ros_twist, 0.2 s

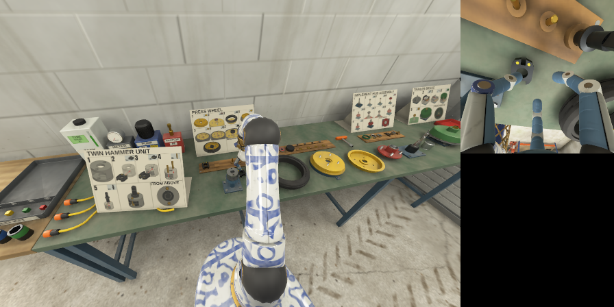R 518 -247 909, -2 -11 -99, -38 -92 11, 58, tips 0 -37 147, 32 18 147, -32 19 146. Base. Camera 15 113 1557, 67 -34 -66, -45 -89 0

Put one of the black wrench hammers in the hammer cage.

twist: {linear: {x: -0.002, y: 0.043, z: 0.007}, angular: {x: 0.16, y: -0.09, z: -0.61}}
gripper: {position: 0.058}
thumb: {thumb_x: 0.000, thumb_y: 0.000, thumb_z: 0.000}
index: {index_x: 0.000, index_y: 0.000, index_z: 0.000}
middle: {middle_x: 0.000, middle_y: 0.000, middle_z: 0.000}
cmd_vel: {linear: {x: 0.000, y: 0.000}, angular: {z: 0.00}}
